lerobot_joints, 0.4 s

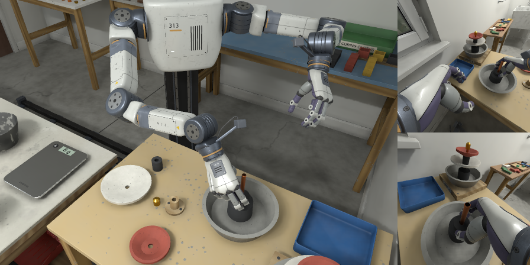R joints 61 6 -53 65 35 -61 60, 722 55 95, 3 45 -89, 100 -8 0, 36, tips 15 19 124, 24 70 125, 7 71 125, -10 42 56, -22 42 51. L joints 76 69 -65 110 76 -59 63, 581 261 242, 9 -49 -87, -98 -18 0, 60, tips 15 -10 124, 23 -84 126, 6 -84 125, -10 -40 66, -21 -38 60. Torso joints 635. Base. Camera 1250 -162 782, -76 14 -63, 18 98 0
{"right_j1.pos": 61.2, "right_j2.pos": 6.2, "right_j3.pos": -53.5, "right_j4.pos": 64.9, "right_j5.pos": 34.9, "right_j6.pos": -61.1, "right_j7.pos": 60.2, "right_grip.pos": 38, "right_thumb_x.pos": 15.0, "right_thumb_y.pos": 19.3, "right_thumb_z.pos": 124.3, "right_index_x.pos": 24.0, "right_index_y.pos": 70.3, "right_index_z.pos": 125.2, "right_middle_x.pos": 6.5, "right_middle_y.pos": 71.0, "right_middle_z.pos": 125.2, "right_ring_x.pos": -10.4, "right_ring_y.pos": 41.9, "right_ring_z.pos": 56.3, "right_little_x.pos": -21.8, "right_little_y.pos": 41.5, "right_little_z.pos": 51.3, "left_j1.pos": 76.4, "left_j2.pos": 69.1, "left_j3.pos": -64.8, "left_j4.pos": 110.2, "left_j5.pos": 75.7, "left_j6.pos": -59.1, "left_j7.pos": 62.6, "left_grip.pos": 62, "left_thumb_x.pos": 15.1, "left_thumb_y.pos": -9.6, "left_thumb_z.pos": 124.4, "left_index_x.pos": 23.4, "left_index_y.pos": -83.8, "left_index_z.pos": 125.6, "left_middle_x.pos": 6.0, "left_middle_y.pos": -84.5, "left_middle_z.pos": 125.3, "left_ring_x.pos": -9.9, "left_ring_y.pos": -40.1, "left_ring_z.pos": 66.5, "left_little_x.pos": -21.5, "left_little_y.pos": -38.5, "left_little_z.pos": 59.7, "t1.pos": 634.7, "forward.pos": 0.0, "left.pos": 0.0, "turn_left.pos": 0.0}

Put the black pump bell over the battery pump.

{"right_j1.pos": 60.5, "right_j2.pos": 6.1, "right_j3.pos": -53.6, "right_j4.pos": 64.6, "right_j5.pos": 34.4, "right_j6.pos": -60.3, "right_j7.pos": 60.2, "right_grip.pos": 32, "right_thumb_x.pos": 14.3, "right_thumb_y.pos": 19.3, "right_thumb_z.pos": 124.3, "right_index_x.pos": 23.1, "right_index_y.pos": 70.3, "right_index_z.pos": 125.2, "right_middle_x.pos": 6.6, "right_middle_y.pos": 70.9, "right_middle_z.pos": 126.2, "right_ring_x.pos": -10.6, "right_ring_y.pos": 42.2, "right_ring_z.pos": 56.0, "right_little_x.pos": -21.1, "right_little_y.pos": 40.6, "right_little_z.pos": 52.0, "left_j1.pos": 76.4, "left_j2.pos": 69.1, "left_j3.pos": -64.8, "left_j4.pos": 110.2, "left_j5.pos": 75.7, "left_j6.pos": -59.1, "left_j7.pos": 62.6, "left_grip.pos": 62, "left_thumb_x.pos": 15.3, "left_thumb_y.pos": -9.4, "left_thumb_z.pos": 124.3, "left_index_x.pos": 23.4, "left_index_y.pos": -84.0, "left_index_z.pos": 125.6, "left_middle_x.pos": 6.0, "left_middle_y.pos": -84.6, "left_middle_z.pos": 125.3, "left_ring_x.pos": -9.9, "left_ring_y.pos": -40.3, "left_ring_z.pos": 66.5, "left_little_x.pos": -21.2, "left_little_y.pos": -38.4, "left_little_z.pos": 59.7, "t1.pos": 634.6, "forward.pos": -0.1, "left.pos": -0.1, "turn_left.pos": 0.0}
